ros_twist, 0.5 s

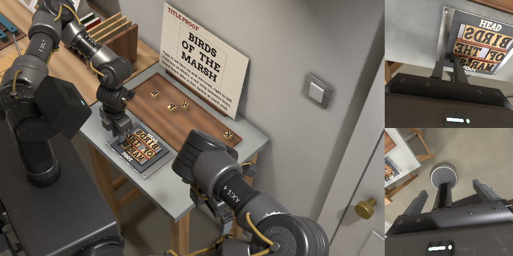R 343 -177 1259, 0 0 -100, 0 -100 0, 110. L 354 379 896, 0 0 -100, 22 -97 0, 23. Camera -18 -676 2347, 33 52 -79, 86 -51 1

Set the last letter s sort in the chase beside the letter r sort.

right_twist: {linear: {x: 0.000, y: 0.000, z: 0.000}, angular: {x: 0.00, y: 0.00, z: 0.00}}
right_gripper: {position: 0.110}
left_twist: {linear: {x: 0.004, y: -0.018, z: -0.025}, angular: {x: 0.00, y: 0.00, z: 0.00}}
left_gripper: {position: 0.023}
